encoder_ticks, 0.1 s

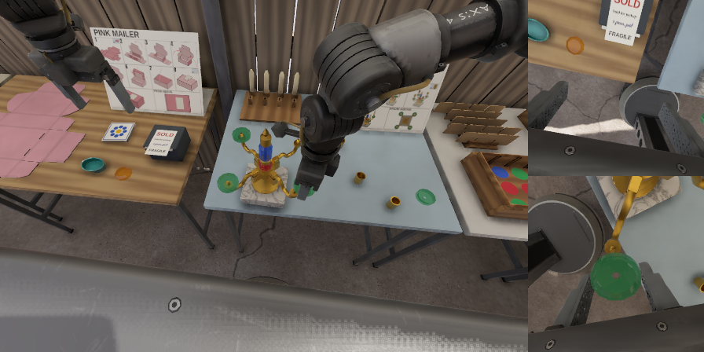R joints 110 8 -103 125 -70 9 -51, 387 -58 202, 1 2 -100, 97 -23 0, 55. L joints -37 134 37 108 -70 29 140, 474 421 314, 0 0 -100, 0 -100 0, 110. Torso joints 712. Base. Camera 119 9 634, 54 7 -84, 12 -99 0
3296,2141,871,3466,1256,2154,1471,55,1633,3569,2465,3272,1247,2382,3636,110,712,0,0,2048

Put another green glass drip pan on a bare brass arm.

3268,2135,867,3453,1271,2111,1465,45,1633,3570,2465,3272,1247,2382,3637,110,712,0,0,2048
